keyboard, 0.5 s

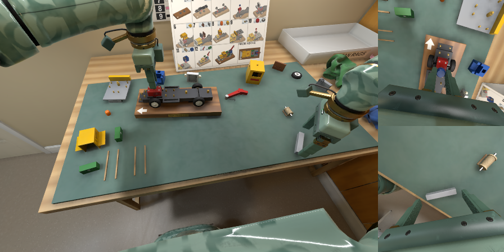R 344 391 229, 0 100 0, 49 0 87, 98. L -115 321 397, 0 100 0, -4 0 100, 21. Base. Head -10 55. Camera 437, 0 82 57, 100 0 0

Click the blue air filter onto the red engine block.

L> f2 x21
